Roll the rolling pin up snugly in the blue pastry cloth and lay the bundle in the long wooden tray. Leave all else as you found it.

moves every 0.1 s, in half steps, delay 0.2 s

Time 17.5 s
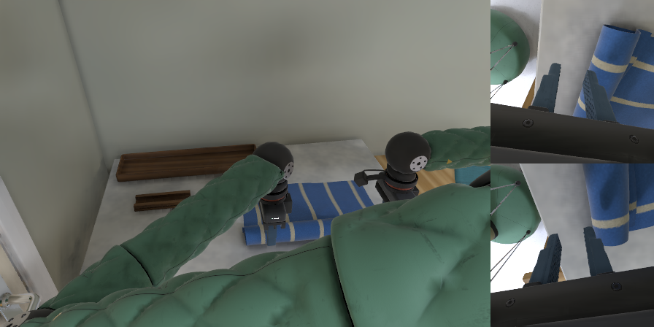C535 R582664412500600500491500600028e707611426 L510664405500600501491499600028e434608305

hold
R503496494 L503494494
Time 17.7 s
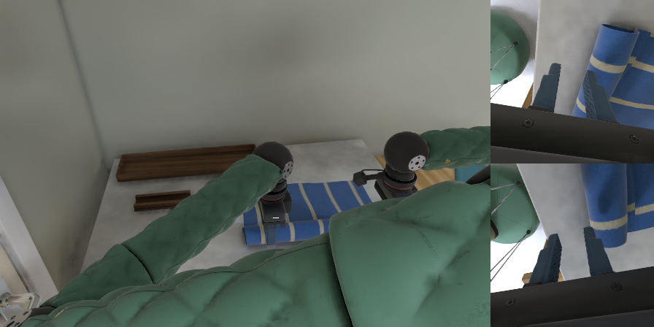C535 R581664412500600500491500600028e707611426 L510664406500600500491500600028e434608305

R503496494 L503494494
hold
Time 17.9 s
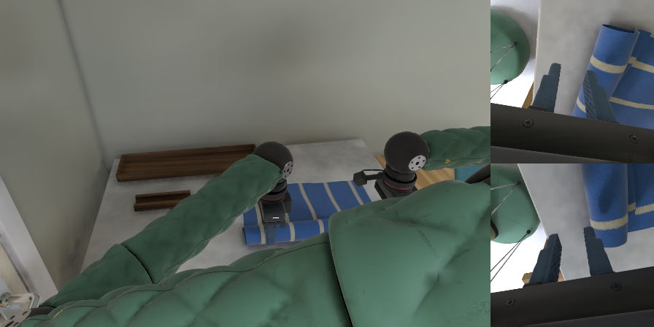C535 R582664412500600500491500600028e707611426 L510664406500600500491500600028e434608305

hold
hold
